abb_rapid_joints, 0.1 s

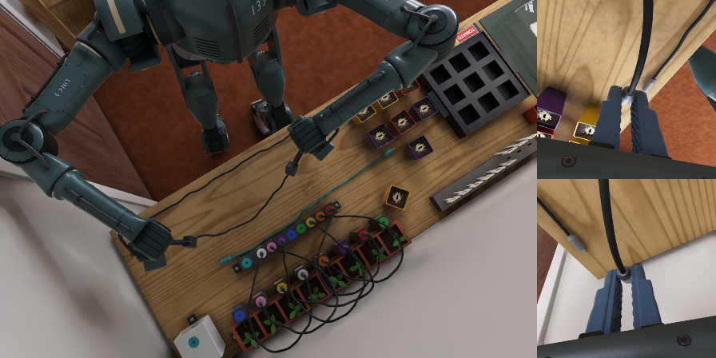R joints 104 51 -109 89 84 -96 -49, 502 -367 139, -2 -34 -94, 100 -6 0, 11. L joints 112 25 -112 107 109 -89 12, 383 120 142, -13 26 -96, -90 -44 0, 11. Torso joints 371. Base. Camera 563 -92 1040, -13 7 -99, 34 94 2
T_ROB_R: MoveAbsJ [104.0,50.7,-108.7,89.3,83.8,-95.5,-49.5], vmax, fine, tool0;
T_ROB_R: g_MoveTo 10.9;
T_ROB_L: MoveAbsJ [111.6,24.6,-112.1,107.0,109.3,-89.2,11.8], vmax, fine, tool0;
T_ROB_L: g_MoveTo 10.7;
Set_torso [370.7];
Set_base [0.0,0.0,0.0];

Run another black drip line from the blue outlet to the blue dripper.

T_ROB_R: MoveAbsJ [104.2,49.2,-104.5,81.7,90.2,-95.0,-50.9], vmax, fine, tool0;
T_ROB_R: g_MoveTo 0.0;
T_ROB_L: MoveAbsJ [113.4,28.9,-109.0,106.9,109.8,-85.5,12.5], vmax, fine, tool0;
T_ROB_L: g_MoveTo 0.0;
